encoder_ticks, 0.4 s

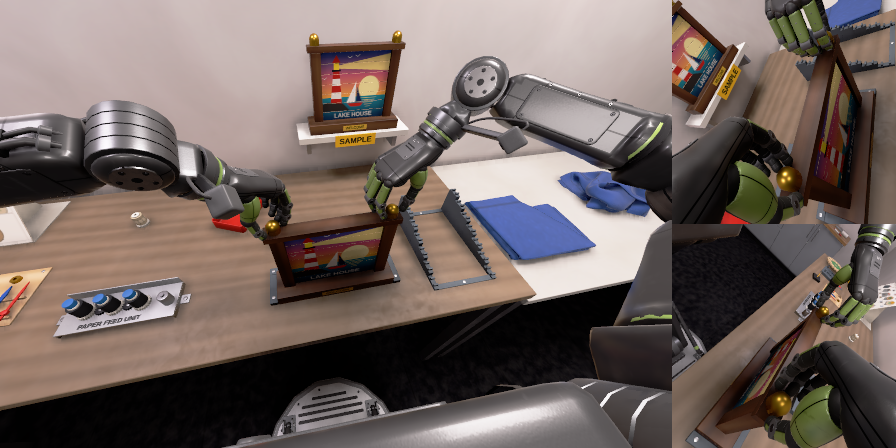R joints 106 57 -91 105 130 -76 -52, 397 -172 249, 0 -1 -100, -17 99 0, 30, tips 15 25 124, 22 69 126, 4 69 125, -12 69 122, -28 71 109. L joints 116 46 -97 127 88 -58 40, 387 61 248, 1 0 -100, -69 73 0, 30, tips 15 -24 125, 21 -69 126, 4 -69 126, -13 -70 122, -28 -71 109. Torso joints 437. Base. Camera 101 -13 554, 66 -10 -74, -15 -99 0
3250,2698,1007,3243,3527,1185,1455,30,15,25,124,22,69,126,4,69,125,-12,69,122,-28,71,109,3364,2568,942,3493,3047,1383,2503,30,15,-24,125,21,-69,126,4,-69,126,-13,-70,122,-28,-71,109,437,0,0,2048

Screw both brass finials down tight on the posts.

3207,2533,1038,3071,3599,890,1026,23,15,31,124,21,63,126,4,65,125,-12,63,122,-28,66,109,3395,2406,958,3522,2929,1067,3164,23,15,-30,125,21,-63,126,4,-64,126,-13,-64,122,-28,-66,109,435,0,0,2048
